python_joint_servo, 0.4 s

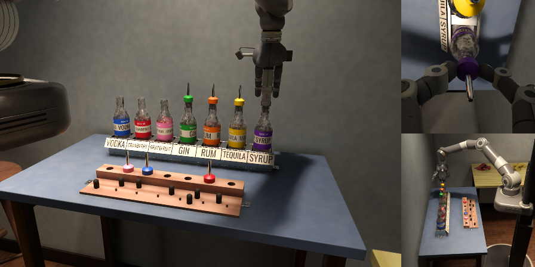R joints 43 58 42 66 -58 77 -41, 724 -251 233, 7 1 -100, 95 29 7, 25, tips 0 -26 175, 30 97 175, 0 22 178, -30 96 175. Torso joints 875. Camera -139 -516 406, 82 48 -31, 51 -86 1
arm.servo_j([0.756, 1.012, 0.736, 1.154, -1.016, 1.338, -0.718])
arm.gripper.move(0.025)
arm.move_thumb(0.000, -0.026, 0.175)
arm.move_index(0.030, 0.097, 0.175)
arm.move_middle(0.000, 0.022, 0.178)
arm.move_ring(-0.030, 0.096, 0.175)
torso.move(0.875)

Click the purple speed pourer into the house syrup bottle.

arm.servo_j([0.750, 1.049, 0.724, 1.153, -1.013, 1.291, -0.699])
arm.gripper.move(0.010)
arm.move_thumb(0.000, 0.005, 0.161)
arm.move_index(0.030, 0.095, 0.176)
arm.move_middle(0.000, -0.024, 0.151)
